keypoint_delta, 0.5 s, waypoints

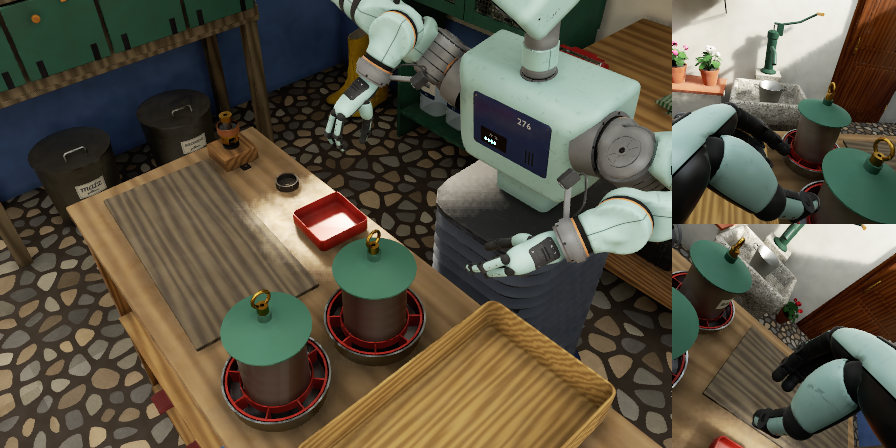R -3 613 899, -1 100 0, -88 0 -47, 29, tips 13 18 105, 17 60 105, 4 60 105. L 186 657 641, -61 57 55, 66 0 75, 27, tips 13 -12 105, 13 -67 106, 6 -37 62. Base. Camera 936, -4 67 74, 100 5 0

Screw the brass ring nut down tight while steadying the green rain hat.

R502500499503500504495501499t501500500i500499500m500500500 L500501501502500503496500496t500501499i500500500m500500499 B500500500
